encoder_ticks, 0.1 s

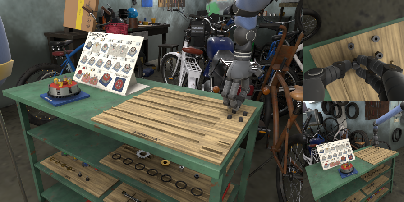R joints 95 60 -125 85 -60 4 -25, 747 -612 46, 1 -1 -100, -78 63 -1, 9, tips 0 -16 176, 15 16 178, -15 16 177. Torso joints 782. Base. Camera -171 -511 403, 90 24 -37, 25 -97 0
3135,2729,629,3014,1365,2097,1761,9,0,-16,176,15,16,178,-15,16,177,782,0,0,2048

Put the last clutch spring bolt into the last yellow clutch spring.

3149,2736,634,3022,1346,2099,1761,0,0,-10,174,15,11,176,-15,13,176,782,0,0,2048
